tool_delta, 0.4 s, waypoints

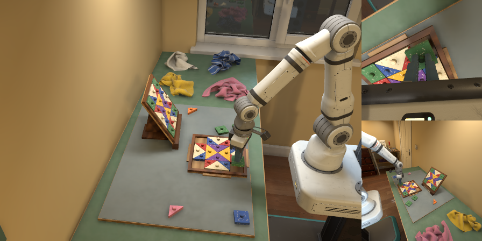R 235 848 951, 0 100 1, -48 1 -88, 11. Base. Camera 925, 1 58 81, 100 -2 0

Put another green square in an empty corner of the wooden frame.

R501507506499500500496 B500500500
